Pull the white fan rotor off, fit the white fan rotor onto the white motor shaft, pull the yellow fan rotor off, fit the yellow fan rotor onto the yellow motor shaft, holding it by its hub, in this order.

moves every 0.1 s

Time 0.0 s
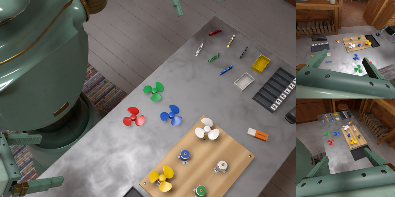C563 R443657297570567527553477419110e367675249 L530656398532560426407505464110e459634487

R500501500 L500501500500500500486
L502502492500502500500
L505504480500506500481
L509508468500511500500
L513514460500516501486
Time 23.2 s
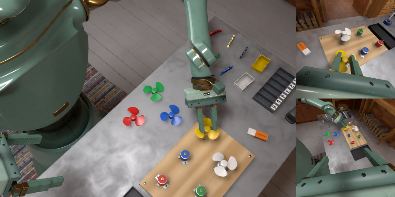C563 R442657297570567527553477419110e367674249 L537716334513564424401500483027e522670447

L499485502500500500528
L498472506
L498463511500500499538
L496462519
L495465524500500500528
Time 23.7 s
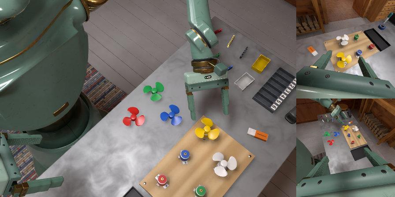C563 R443657297570567527553477419110e367674249 L536699341513564424401501483097e520662453

L495474525
L495483522
L497493514
hold
hold
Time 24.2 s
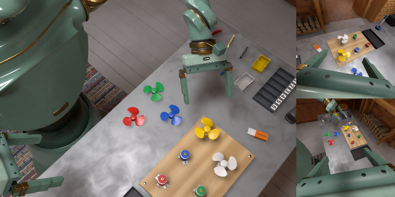C563 R442657297570567527553477419110e367674249 L535693348513564424401501483110e515654461

hold
hold
hold
hold
hold
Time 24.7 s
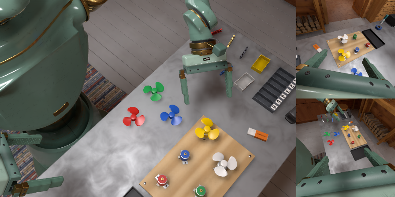C563 R442657297570567527553477419110e367674249 L535693348513564424401500483110e515654461

hold
hold
hold
hold
hold
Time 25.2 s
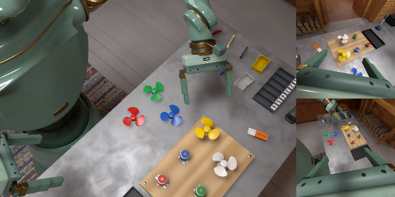C563 R442657297570567527553477419110e367674249 L535693348513564424401500483110e515654461

done
